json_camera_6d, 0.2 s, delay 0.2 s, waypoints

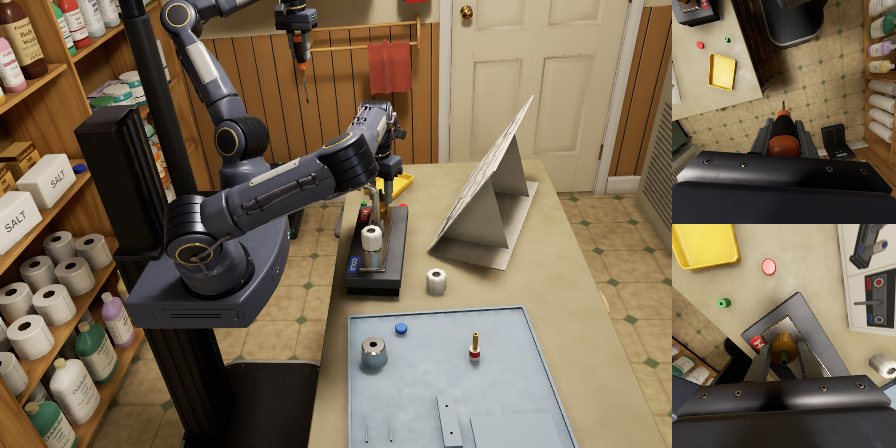R 114 -69 1412, 10 82 56, 76 30 -57, 38. L -100 -482 1572, 10 82 56, -90 -17 40, 29. Base. Camera 867, -10 -82 -57
{"right": {"position": [0.114, -0.069, 1.412], "rotation": [0.638, -0.483, 0.599, 0.764, 0.298, -0.573], "gripper": 0.038}, "left": {"position": [-0.100, -0.482, 1.572], "rotation": [-0.425, 0.544, -0.723, -0.900, -0.166, 0.404], "gripper": 0.029}, "base": [0.000, 0.000, 0.000]}

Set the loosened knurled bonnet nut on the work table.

{"right": {"position": [0.110, -0.111, 1.382], "rotation": [0.647, -0.480, 0.592, 0.757, 0.307, -0.577], "gripper": 0.028}, "left": {"position": [-0.100, -0.482, 1.572], "rotation": [-0.418, 0.549, -0.724, -0.903, -0.167, 0.395], "gripper": 0.000}, "base": [0.000, 0.001, 0.000]}
